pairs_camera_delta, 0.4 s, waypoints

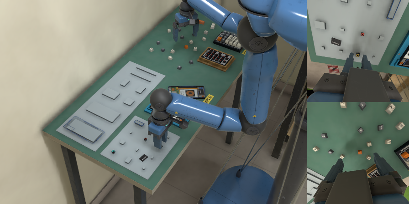R 153 -319 1958, 0 71 71, 92 -28 28, 94. L 27 149 1536, 1 71 71, 53 -60 60, 27. Base. Camera 2128, 0 -71 -71

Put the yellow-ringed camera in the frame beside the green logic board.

L: position x=+0 y=+12 z=+11 rotation rx=+0.0 ry=+0.3 rz=+0.4 | base forward=+0 left=+0 turn_left=+0.0
